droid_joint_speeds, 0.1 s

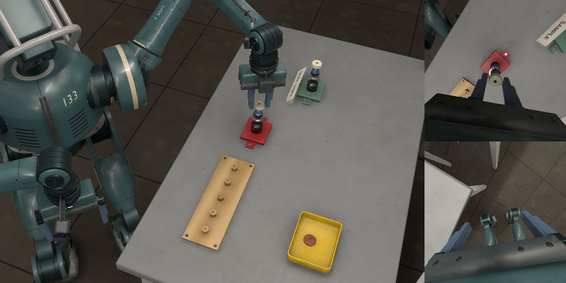R joints 112 15 -87 91 -69 98 -103, 417 -7 91, 0 0 -100, 0 -100 0, 110. L joints 29 137 -32 107 130 -85 155, 248 517 117, -1 0 -100, 25 97 0, 33. Torso joints 204. Base. Camera 1065 40 1046, -60 25 -76, 38 92 0

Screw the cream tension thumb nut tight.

[0.00, 0.00, 0.00, 0.00, 0.00, 0.00, 0.00, 0.00, 0.00, 0.00, 0.00, 0.00, 0.00, 0.00, 0.00, 1.00, 0.000, 0.000, 0.000, 0.00]
